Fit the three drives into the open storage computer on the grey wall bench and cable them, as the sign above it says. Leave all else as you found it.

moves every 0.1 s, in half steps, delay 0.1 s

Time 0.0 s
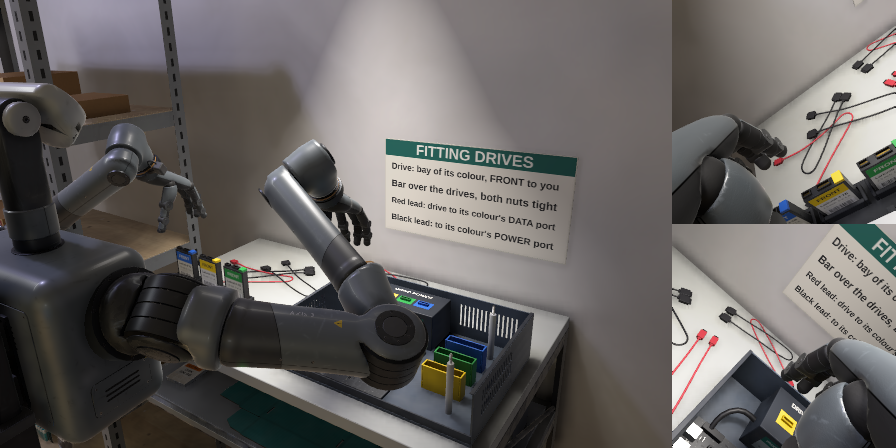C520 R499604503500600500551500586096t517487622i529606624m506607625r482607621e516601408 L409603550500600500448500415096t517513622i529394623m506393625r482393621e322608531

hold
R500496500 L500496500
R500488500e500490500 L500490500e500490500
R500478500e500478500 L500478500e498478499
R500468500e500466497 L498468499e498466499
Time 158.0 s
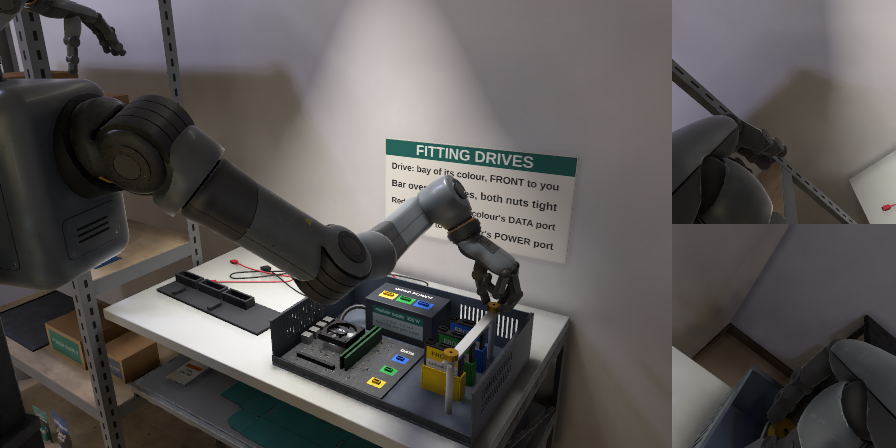C520 R574626485500600501581500441016t518530623i525559625m506567626r486543556e497579427 L377512545508597525451525416096t517513622i529394623m506393625r482393621e293532509

R485468471499484502500t499490501i502518499m500510499
R479474469500472500500i501513500m500505500r500499505
R473492466500464500500t500497500i500504500m500499500r500499505 L498500499
R472502462500462500500t500499500i500498501r500499505
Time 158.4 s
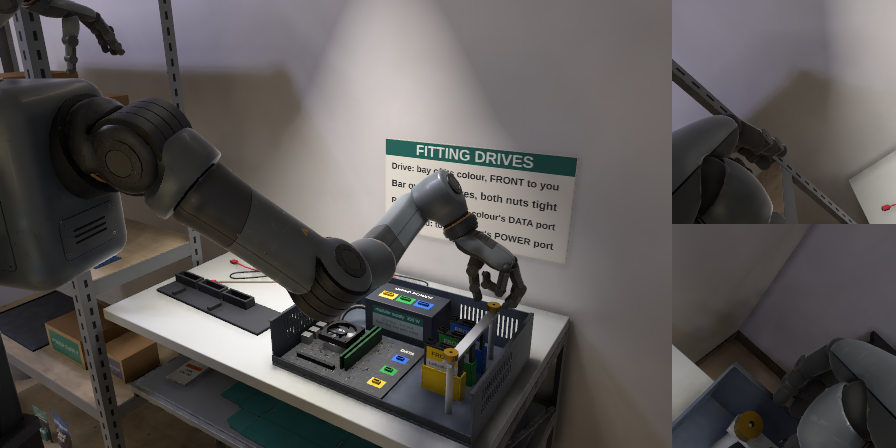C520 R570621478501600500589499454040t517520624i526577624m506576625r487541562e497580417 L377512544508597525451525417096t517513622i529394623m506393625r482393621e293532509

R472500460500462500500r500499504
R472500460500462500500
R472500460502462501500i500499500
R472500460500462503500
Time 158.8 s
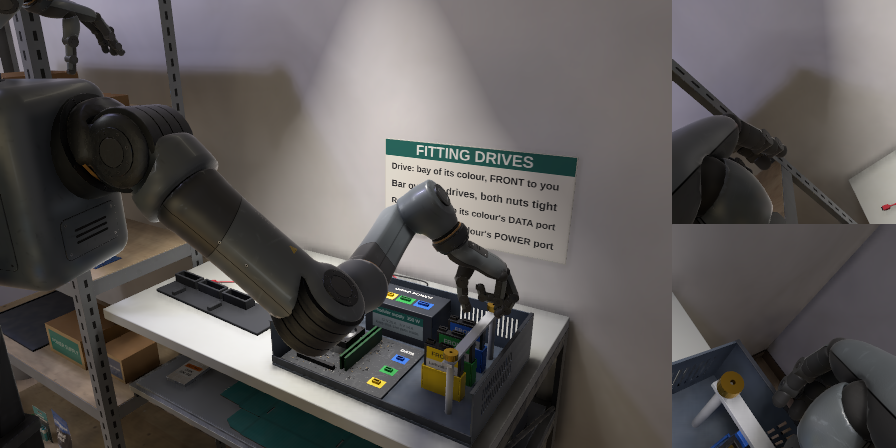C520 R564621470501600500598499481038t517520624i526574625m506574625r487540566e494581398 L377512544508597525451525416096t517513622i529394623m506393625r482393621e293532509

R472500460499462502500
R473500458500462500500e479476421
R473500458500462500500
R471500457500462500500
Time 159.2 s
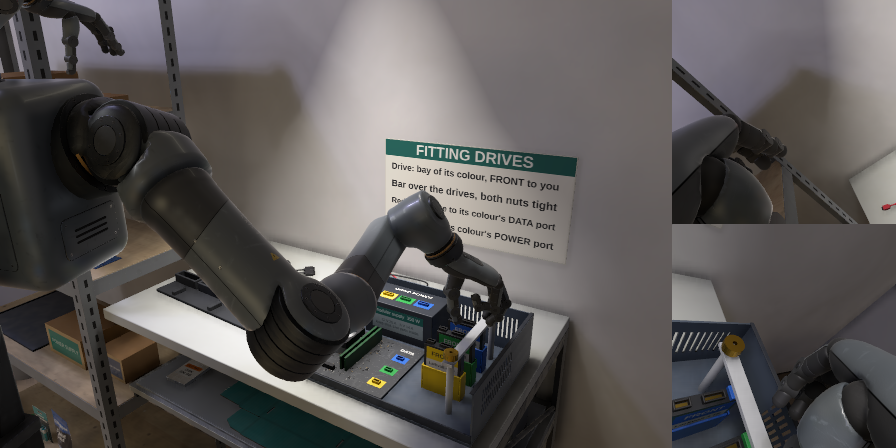C520 R558621461500600500599500510038t517520624i526574625m506574625r487540566e489578381 L377512544508597525451525416096t517513622i529394623m506393625r482393621e293532509

R471500457502462501500
R470502458502462501500
R472502460500462500500
R473500461500464500500
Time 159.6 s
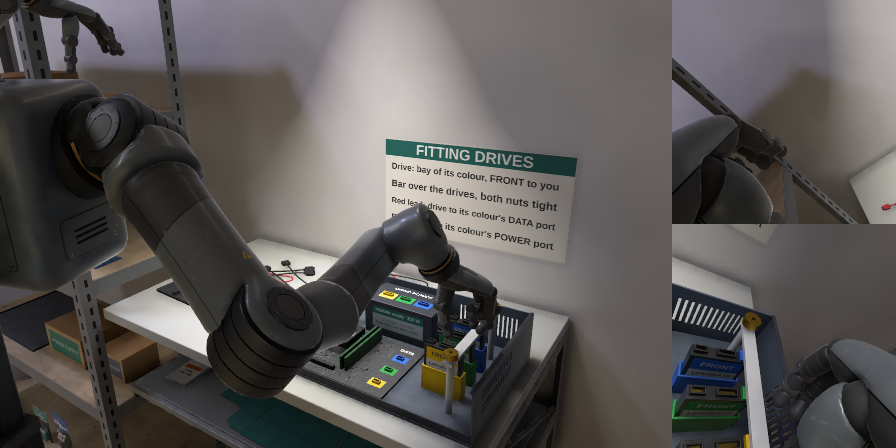C520 R551621452500600500592500538038t517520624i526574625m506574625r487540566e482571367 L376512544508597525451525416096t517513622i529394623m506393625r482393621e293532509

R473500461500464500500
R476500466500468500500
R483500474500476500500e491460471
R491500487
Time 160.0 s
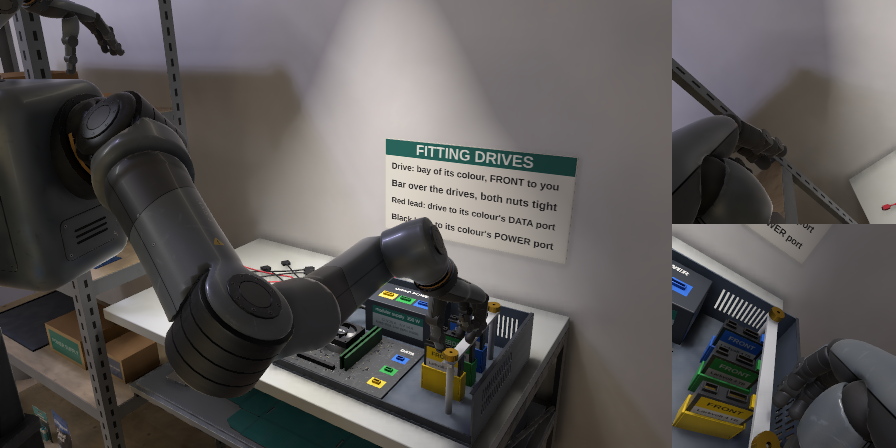C520 R545621445501600500580499560038t517520624i526574625m506574625r487540566e477563356 L376512544508597525451525416096t517513622i529394623m506393625r482393621e293532509

R497500497500496503500
hold
R500500500500500500500
R500500500
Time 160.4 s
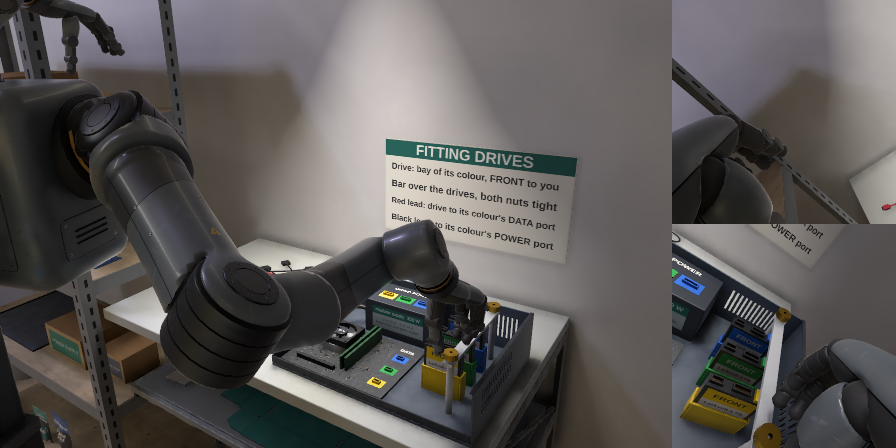C520 R545621444500600500578500563038t517520624i526574625m506574625r487540566e477559354 L377512544508597525451525416096t517513622i529394623m506393625r482393621e293533509

R500500497
R500502497t500503500i500497500m500498500
R500512500t500505500i499494500m500495500
R499524502t500505500m500495500
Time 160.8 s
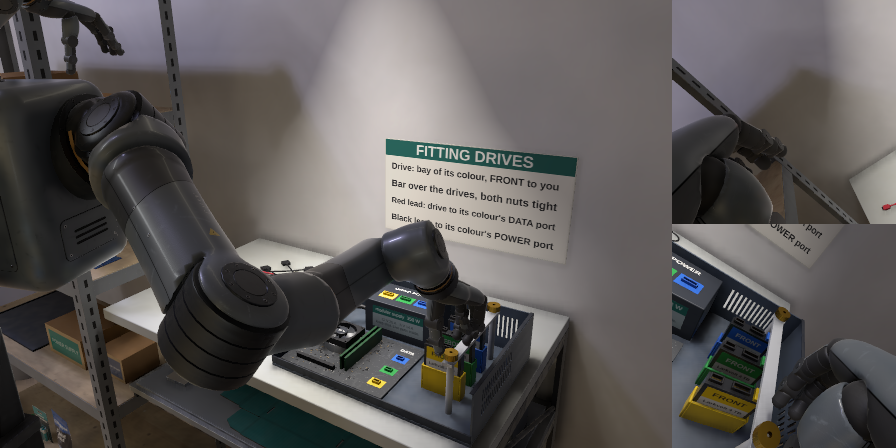C520 R545622444500600500578500563035t517521624i526573625m506573625r487540566e476560354 L376512544508597525451525416096t517513622i529394623m506393625r482393621e293532509

R499524502t500505500i499494500m500495500
R500520500t500505500i499494500m500495500
R500512500t500505500i499494500m500495500
Rt500505500i499494500m500495500
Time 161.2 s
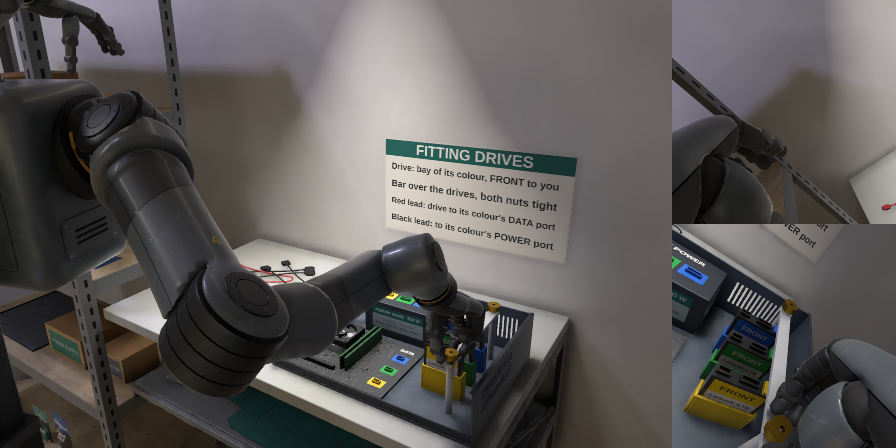C520 R545627444500600500578500563022t517527624i525565625m506566625r487540566e476562355 L377512544508597525451525416096t517513622i529394623m506393625r482393621e293532509

Rt500505500i500499500m500495500
Rt500500499m500495500
Rt500505498i500495498m500498499
R498500499500504500500t501514496i499490497m500495497r500500498
R500500500500526500500t502521494i499487496m500492496r500500497
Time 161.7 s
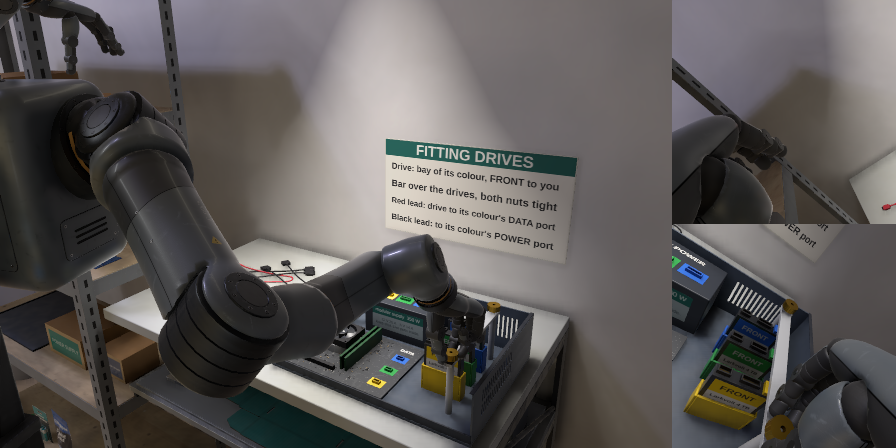C520 R545627444500600500578500563018t517529624i525564625m506562625r487540566e476562355 L376512544508597525451525416096t517513622i529394623m506393625r482393621e293533509

R500500500500552500500t502519494
R500500500500568500500r500500497 L500500500
R502500501499568502500i499489497r500500497e487560542
R501500498499544502500t506521493i499489496m500489495
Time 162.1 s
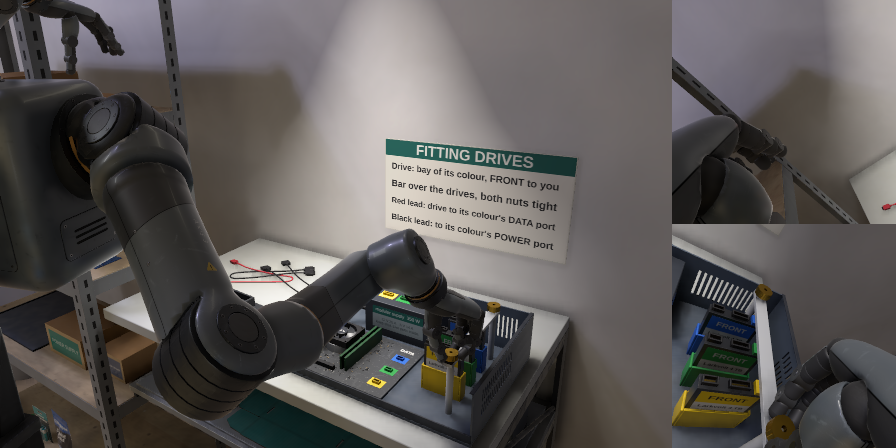C520 R545627444500600501594500535015t514531623i525561625m506563625r487540563e471573360 L376512544508597525451525416096t517513622i529394623m506393625r482393621e293532509

R501500496498518499500t506523492m500487494r500500497
Rt506525491i499490496m500486494
Rr500501497
R500500494499502502500 L500498497
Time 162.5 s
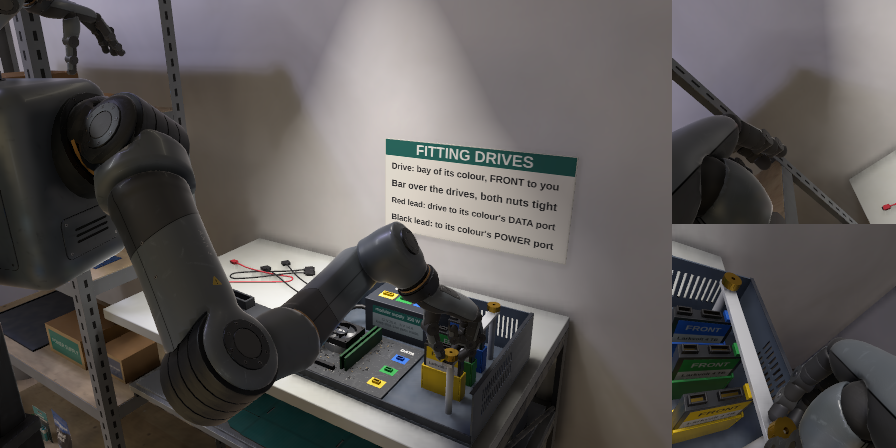C520 R545627445501600500599499515013t515531623i525559624m506563625r487540560e471578364 L377512545508597525451525416096t517513622i529394623m506393625r482393621e293532509

R501500496499526502500t506525491r500501498
R502500494500554500500
R502500494500568500500e504544556
R501500496499566502500t508525491r500501499
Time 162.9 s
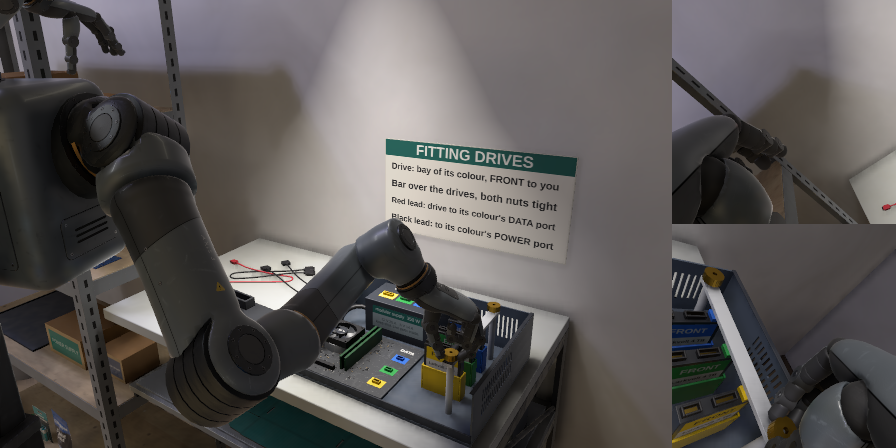C520 R545627444500600500600500496013t514531623i525559624m506563625r487541557e471582369 L377512544508597525451525416096t517513622i529394623m506393625r482393621e293532509

R501500496499544502500
Rt511526491
hold
hold
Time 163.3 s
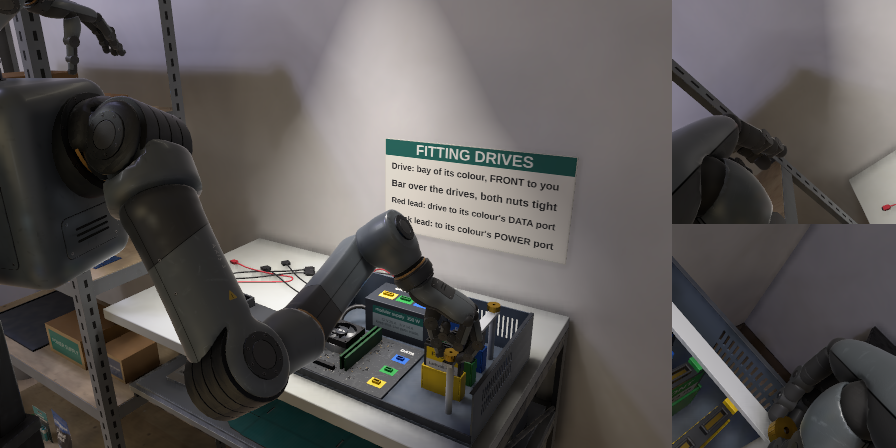C520 R545627445500600501594500465013t512531623i525558624m506563625r486542556e472588377 L377512545508597525451525416096t517513622i529394623m506393625r482393621e293532509

R500500494499532502500
R500500494499560502500
R500500494499570502500t512526490m500486493e510532574
R500500494499568502500
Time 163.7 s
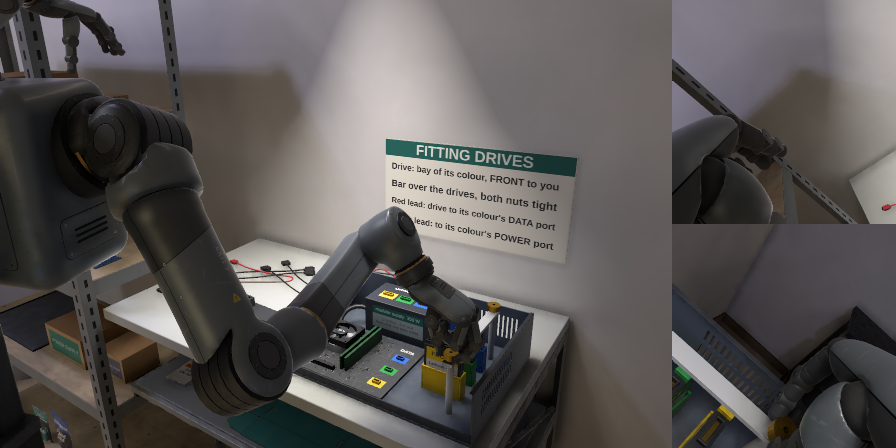C520 R546627444500600501584500446013t513531623i525559624m506563625r486542556e473591384 L377512544508597525451525416096t517513622i529394623m506393625r482393621e293532509

R497500492497544500500t507524490i499490497m500483492
Rt497521492i499491497m500486495
hold
hold
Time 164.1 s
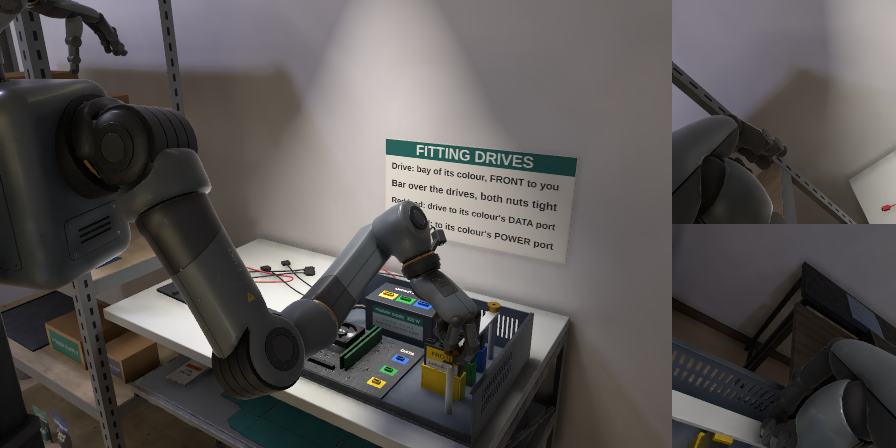C520 R547627445501600500563499422001t525541621i524554623m506563624r486542556e474595394 L378512545507597525451525416096t517513622i529394623m506393625r482393621e293532509

R490496494t496512495i500494498m500489496 L512498492
R489492491t499504498i500498499m500496498 L537498487
R491494492500500503500t500499500i500500499m500500499 L551498486
R491494492t500498500i500501500 L553498485
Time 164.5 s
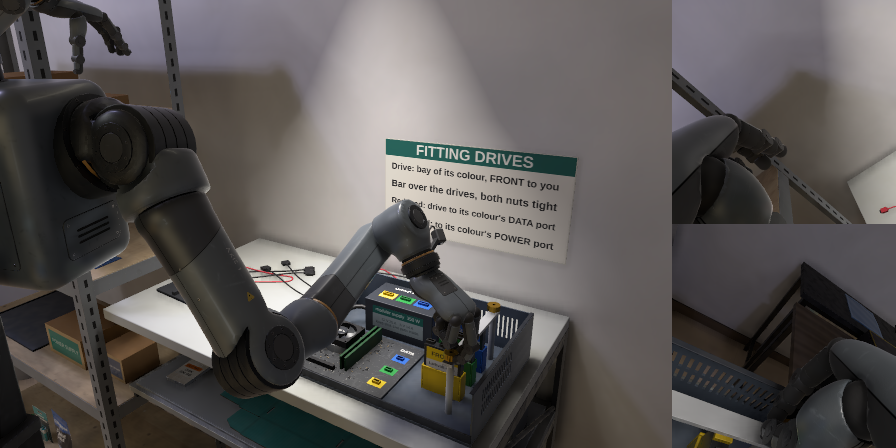C520 R547626445501600500563499422002t525541621i524555623m506564625r486542556e475595395 L382512544507597525451525416096t517513622i529394623m506393625r482393621e296531511

Rt499498500i500502500m500501500 L541498486e527476518
R490490494t499497500i500502500m500502500 L528500489e509472505
R489468501500494500500t498493501i501507500m500505500r500499502 L512498492e498478499
R484448513500486500500t494483502i501515500m500511499r500499505e503498505
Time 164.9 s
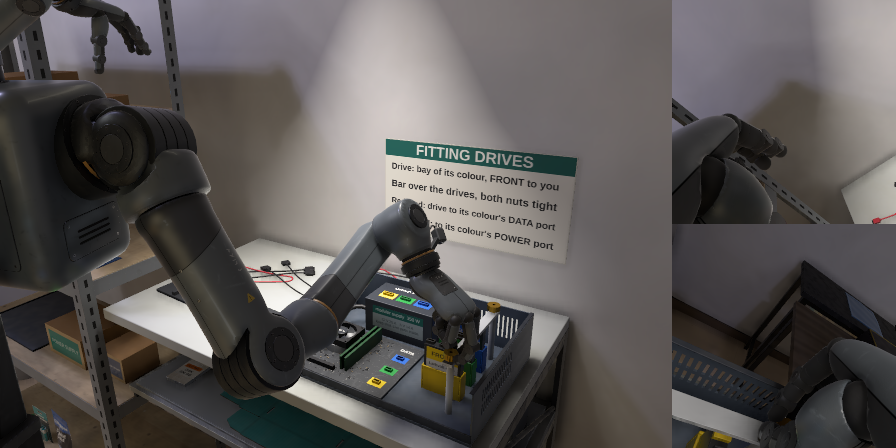C520 R546626445500600500563500422008t526538621i525559624m506566625r486542556e475595395 L392512542507597525451525416096t517513622i529394623m506393625r482393621e302525515

R480452535500474500500t493483502i501516500m500508500r500499505e502502510 L494500498
R478468553500464500500t494488501i501510501m500504500r500499506
R479478558500460500500m500499500r500499505
R479484555500462500500r500499504
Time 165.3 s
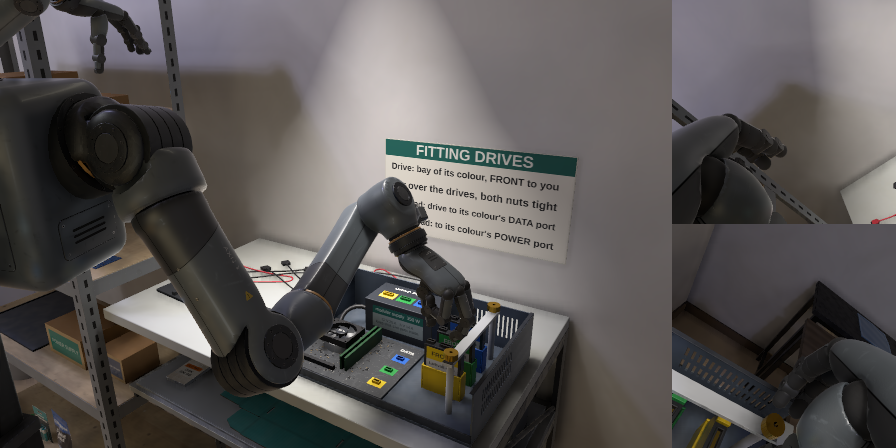C520 R542617451501600500575500434037t519521623i526574624m506575625r487541562e475594396 L392512541508597525451525417096t517513622i529394623m506393625r482393621e302524515

R477490554502462501500t499499500r500500503
R474494554502462501500
R474496554500460500500
R476496556500460500500
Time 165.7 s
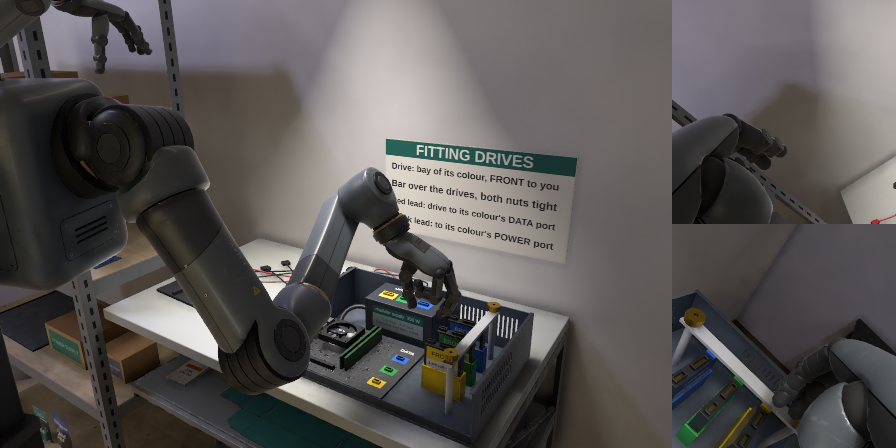C520 R537614463500600500591500458037t517520623i526574625m506574625r487540566e477594396 L392512541508597525451525416096t517513622i529394623m506393625r482393621e302524515

R477498557500462500500e517492502
R476498556502462501500
R477496554502462501500
R476496553502462501500 L501498498
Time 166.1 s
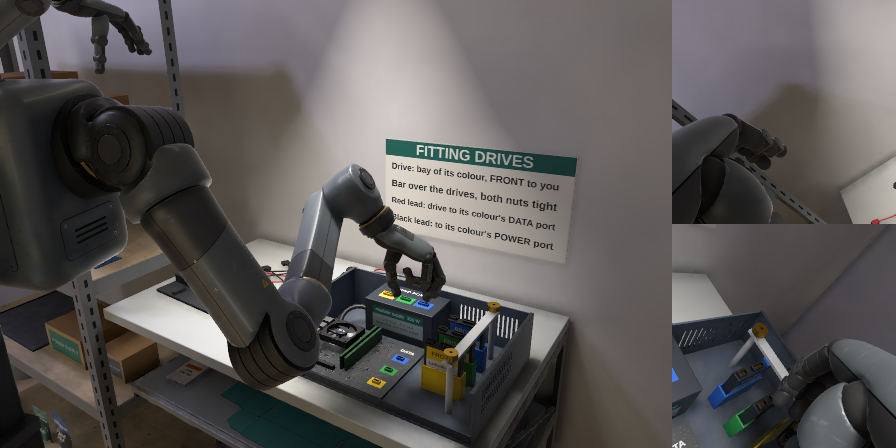C520 R532614475500600499599500486037t517520623i526574625m506574625r487541567e480592397 L392512541508597525451525416096t517513622i529394623m506393625r482393621e302524515

R476496553501462498500
R477496554501462498500 L500500500
R477496557502462501500
R476496556502462501500
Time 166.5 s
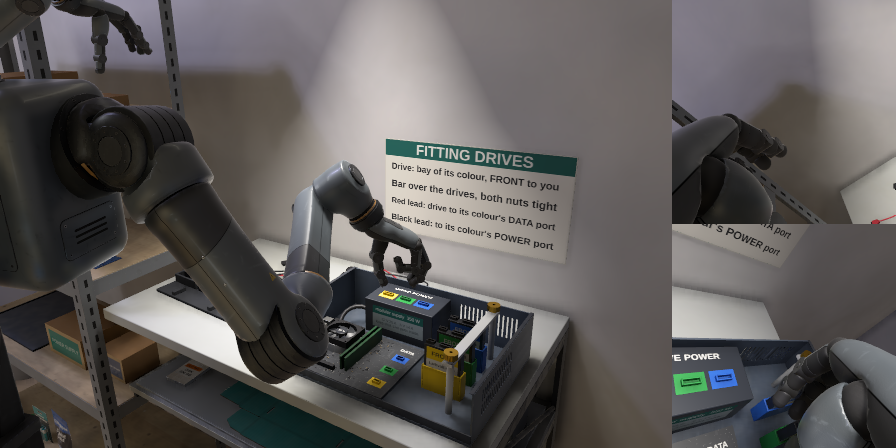C520 R527613487501600500599500515037t517520623i526574625m506574625r487541567e483591399 L392512541508597525451525416096t517513622i529394623m506393625r482393621e302524515

R476498553500462500500e521488513
R477496554500462500500
R476496556502462501500
R476496556502462501500
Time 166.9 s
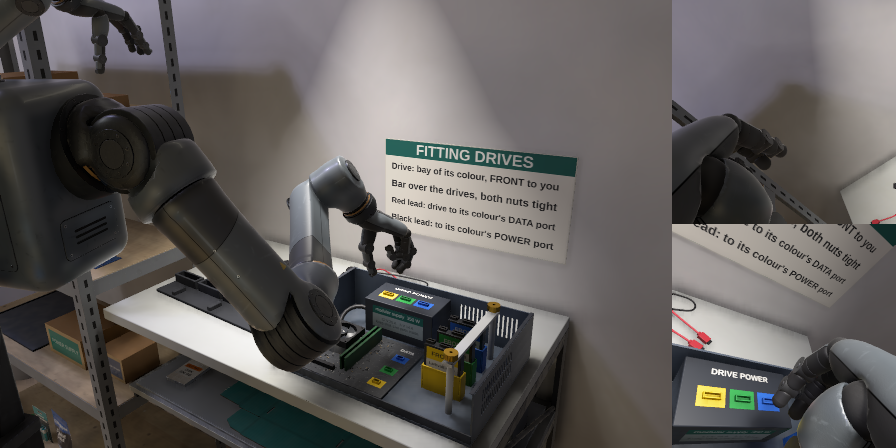C520 R522613499500600499591500542037t517520623i526574625m506574625r487541567e487589403 L392512541508597525451525416096t517513622i529394623m506393625r482393621e302524515

R476498556500460500500
R476496556501462498500
R477496554503462500500
R477496554502462501500
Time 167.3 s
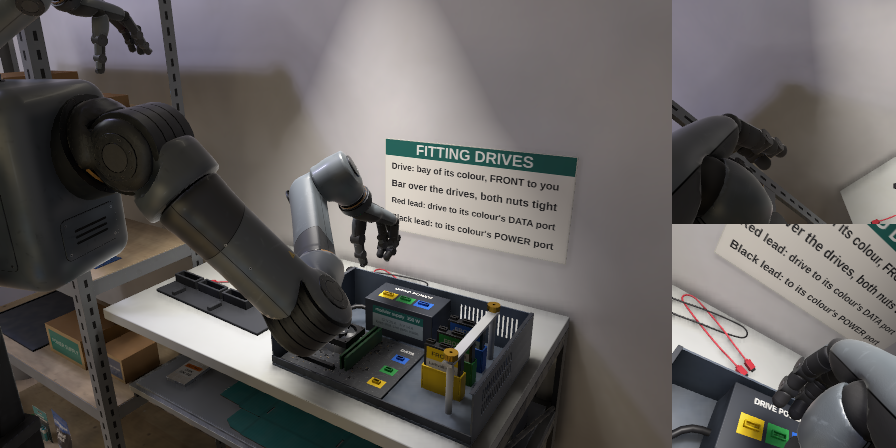C520 R517612511500600499575500566037t517520623i526574625m506574625r487541567e491587408 L392512541508597525451525416096t517513622i529394623m506393625r482393621e302524515

R476496553500462500500
R474496554500462500500
R477498554502462501500
R478496553502464501500
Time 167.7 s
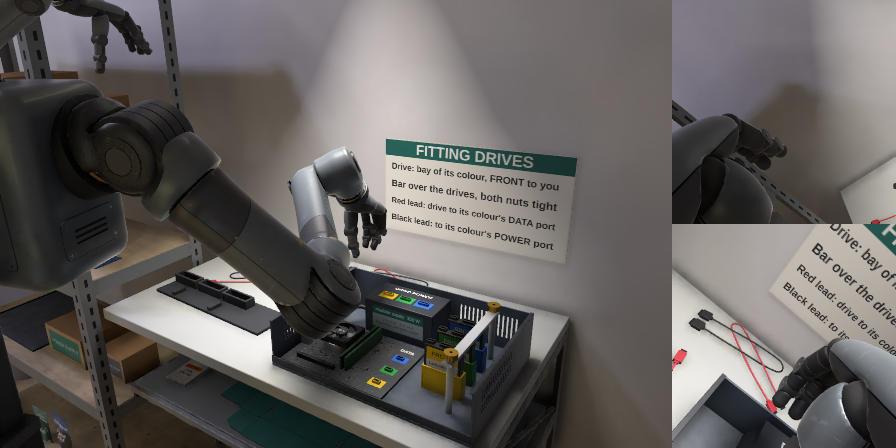C520 R512611523500600499553500585037t517520623i526574625m506574625r487541567e494584415 L392512541508597525451525416096t517513622i529394623m506393625r482393621e302524515

R481496544502470501500
R485496532502478501500
R491498516500488500500
hold
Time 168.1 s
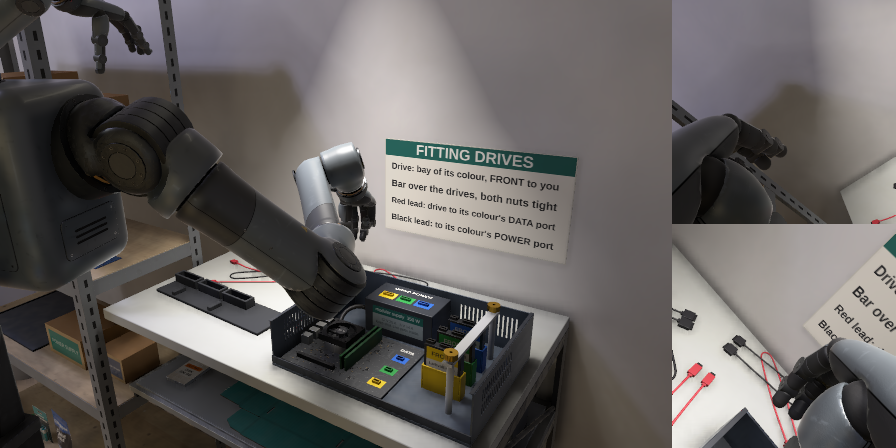C520 R508611533500600500532500595037t517520623i526574625m506574625r487541567e496582422 L392512541508597525451525416096t517513622i529394623m506393625r482393621e302524515

hold
R501500498
hold
hold
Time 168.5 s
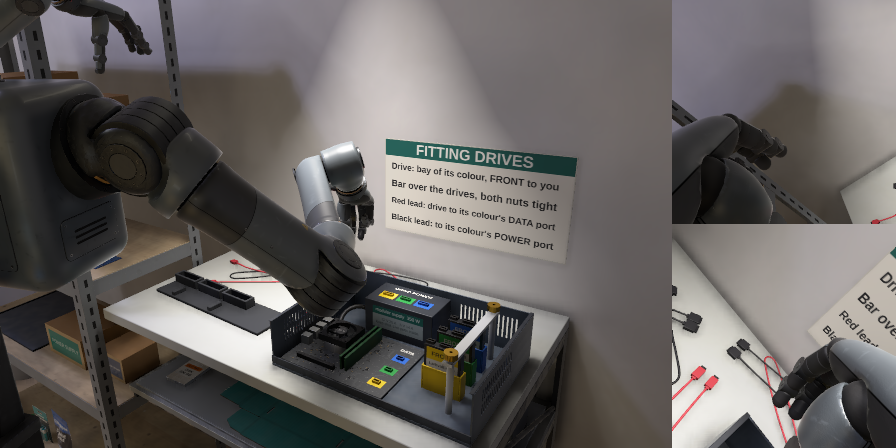C520 R508611534500600500531500595037t517520623i526574625m506574625r487541567e496581423 L392512541508597525451525416096t517513622i529394623m506393625r482393621e302524515

R499500502
hold
R499500502
hold
hold
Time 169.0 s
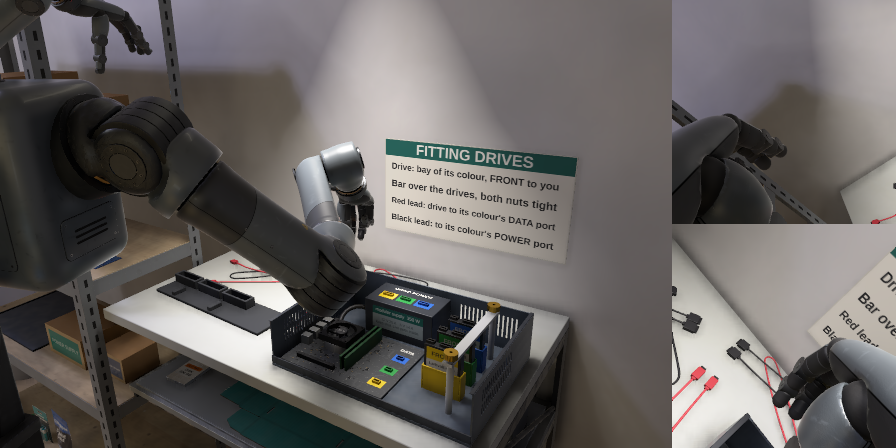C520 R507611534500600500531500595037t517520623i526574625m506574625r487541567e496582423 L392512541508597525451525416096t517513622i529394623m506393625r482393621e302524515

R500500500
hold
L500504500
R500498500e507502498 L500510500e500512500
Re508510499 L500518500e500518500
Re507516501 L500522500e500524500
Re506518502 L500524500e500526500
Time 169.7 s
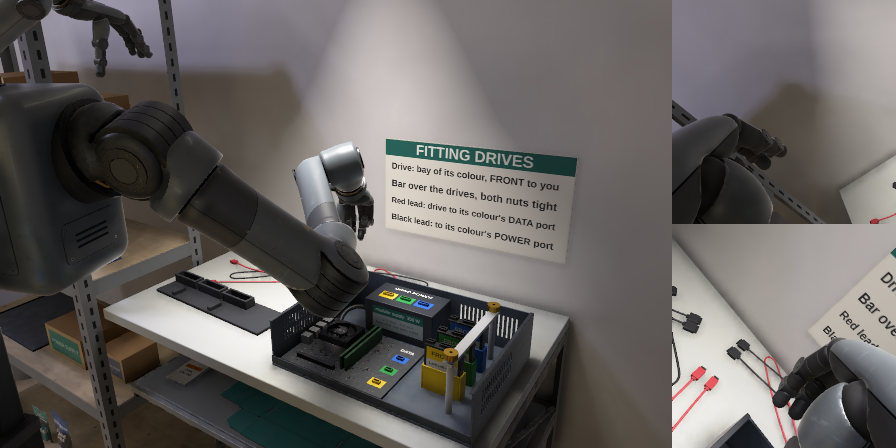C520 R507611534500600500531500595037t517520623i526574625m506574625r487541567e497582423 L392514541508597525451525416096t517513622i529394623m506393625r482393621e302526515

Re507522504 L500530500e500530500
Re508526507 L498534499e500536500
R498498499500500500500e508528507 L498538499e500538500
Re508528507 L500540500e500540500
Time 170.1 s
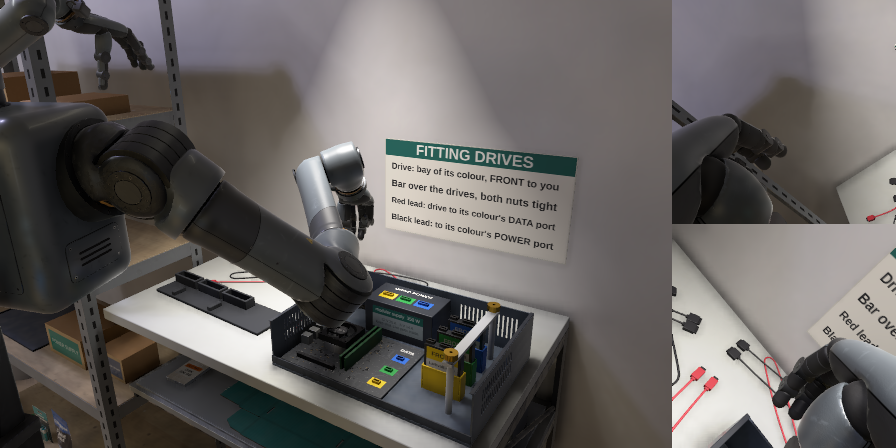C520 R507611534500600500531500595037t517520623i526574625m506574625r487541567e498587425 L392520541508597525451525416096t517513622i529394623m506393625r482393621e302533515

Re508528509 L500542500e500540500
Re508528509 L500542500e500542500
Re508528509 L500542500e498542499
Re509526511 L500542500e498542499
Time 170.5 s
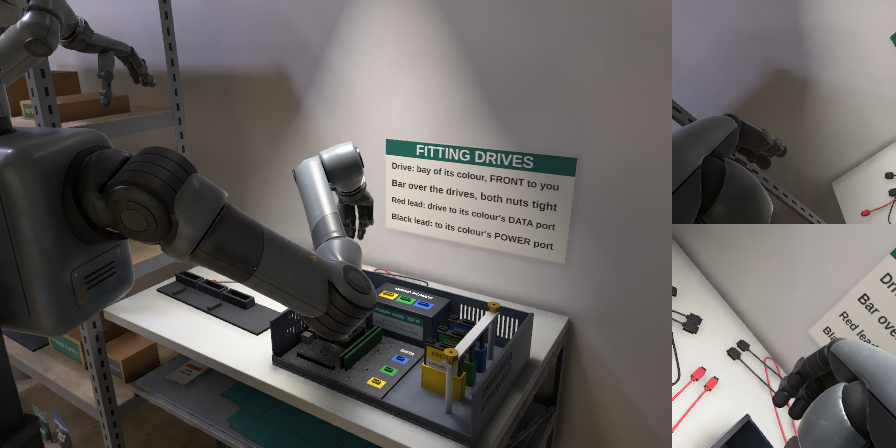C520 R507611534500600500531500595037t517520623i526574625m506574625r487541567e500593426 L392530541508597525451525416096t517513622i529394623m506393625r482393621e302542515

Re508528512 L500542500e500542500
R501500498e508528512 L500540500e500542500
Re508528512 L500538500e502540501
Re508526512 L500534500e502538501
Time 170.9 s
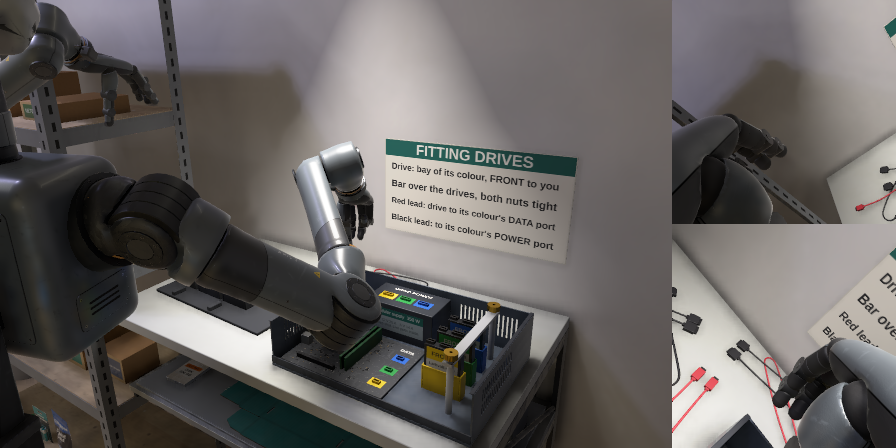C520 R507611534500600500531500595037t517520623i526574625m506574625r487541567e502599429 L392539541508597525451525416096t517513622i529394623m506393625r482393621e301551515

Re505522512 L500530500e502532501
Re503516508 L498524499e500526500
R500500500e502512507 L498520499e500520500
Re502510504 L500516500e500516500
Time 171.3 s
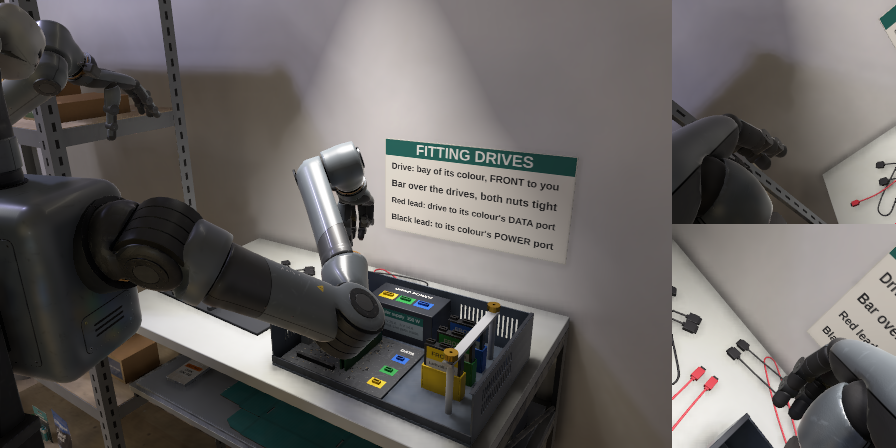C520 R507611534500600500531500595037t517520623i526574625m506574625r487541567e503604431 L392545541508597525451525416096t517513622i529394623m506393625r482393621e302558515

R500502500 L501510498
hold
L500502500
hold
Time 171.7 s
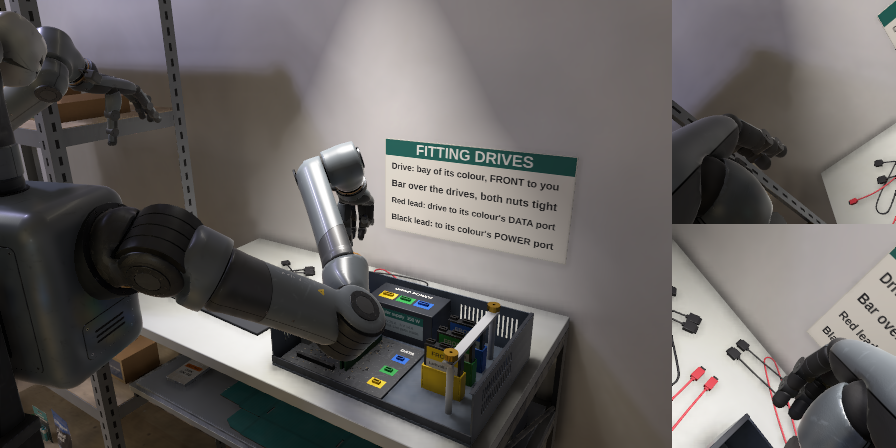C520 R507611534500600500531500595037t517520623i526574625m506574625r487541567e503605432 L392547541508597525451525416096t517513622i529394623m506393625r482393621e302560515

hold
hold
R499500502 L498500499 B501500504
B504500517
B509500535
